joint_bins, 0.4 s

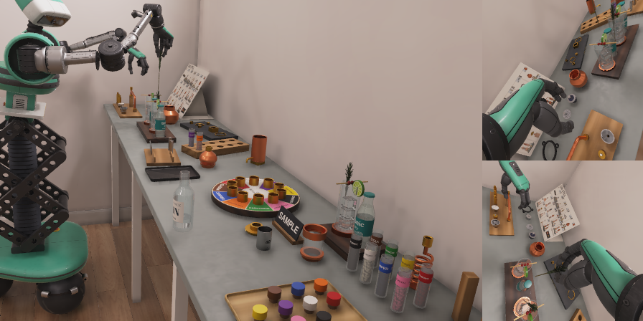R joints 100 13 -54 69 76 -88 3, 580 26 374, -1 0 -100, 65 76 0, 14, tips 16 32 124, 24 61 125, 6 61 125, -10 42 58, -22 42 52. L joints 66 75 -40 97 96 -75 -17, 520 359 243, 0 -1 -100, -82 57 -1, 52, tips 15 -13 124, 24 -80 125, 6 -80 125, -10 -40 66, -21 -39 59. Torso joints 237. Base. Camera 178 -2134 568, 35 89 -30, 94 -34 7

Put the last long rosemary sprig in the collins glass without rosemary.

130 101 123 127 119 133 150 1 128 128 128 128 128 128 128 128 128 128 128 128 128 128 128 128 128 128 128 128 128 128 138 128 128 128 128 128 128 128 128 128 128 128 128 128 128 128 128 128 128 128
